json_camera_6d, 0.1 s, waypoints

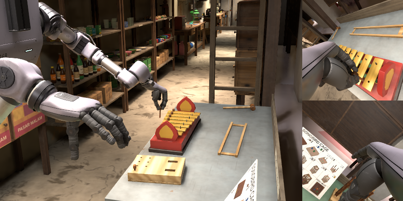R -106 94 708, 37 91 16, 91 -32 -26, 96, tips 15 -12 123, 26 105 124, 5 106 125, -16 106 122, -40 102 103. L 43 33 1691, 3 96 28, -80 19 -57, 4, tips 15 -37 124, 21 -59 125, 5 -55 125, -12 -43 55, -28 -40 51. Base. Camera 728, -3 -96 -29
{"right": {"position": [-0.106, 0.094, 0.708], "rotation": [0.186, -0.246, 0.951, 0.910, -0.321, -0.261], "gripper": 0.096, "thumb": [0.015, -0.012, 0.123], "index": [0.026, 0.105, 0.124], "middle": [0.005, 0.106, 0.125], "ring": [-0.016, 0.106, 0.122], "little": [-0.040, 0.102, 0.103]}, "left": {"position": [0.043, 0.033, 1.691], "rotation": [0.600, 0.209, -0.772, -0.799, 0.193, -0.569], "gripper": 0.004, "thumb": [0.015, -0.037, 0.124], "index": [0.021, -0.059, 0.125], "middle": [0.005, -0.055, 0.125], "ring": [-0.012, -0.043, 0.055], "little": [-0.028, -0.040, 0.051]}, "base": [0.000, 0.000, 0.000]}

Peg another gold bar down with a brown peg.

{"right": {"position": [-0.106, 0.094, 0.708], "rotation": [0.190, -0.246, 0.950, 0.913, -0.312, -0.263], "gripper": 0.096, "thumb": [0.015, -0.012, 0.123], "index": [0.026, 0.105, 0.124], "middle": [0.005, 0.106, 0.125], "ring": [-0.016, 0.106, 0.122], "little": [-0.040, 0.102, 0.103]}, "left": {"position": [0.061, 0.042, 1.739], "rotation": [0.654, 0.201, -0.729, -0.755, 0.213, -0.620], "gripper": 0.000, "thumb": [0.017, -0.056, 0.117], "index": [0.020, -0.048, 0.121], "middle": [0.005, -0.046, 0.120], "ring": [-0.011, -0.042, 0.057], "little": [-0.027, -0.039, 0.051]}, "base": [0.000, 0.000, 0.000]}
